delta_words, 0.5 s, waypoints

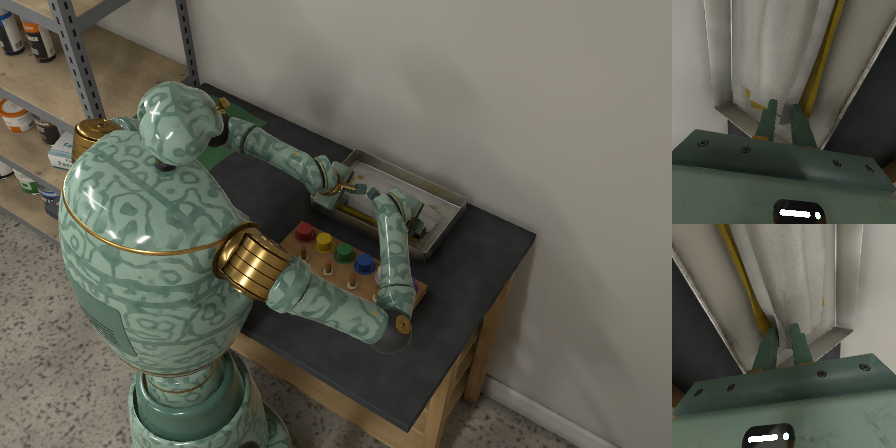R 188 1375 1213, 32 82 47, 46 -57 68, 20. L 26 1375 1322, 33 82 47, -47 57 -67, 20. Base. Camera 1413, 0 75 66, 100 0 0

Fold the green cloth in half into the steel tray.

R left 11 up 32 near 18 L left 12 up 32 near 17 tipaway 0 B500500500
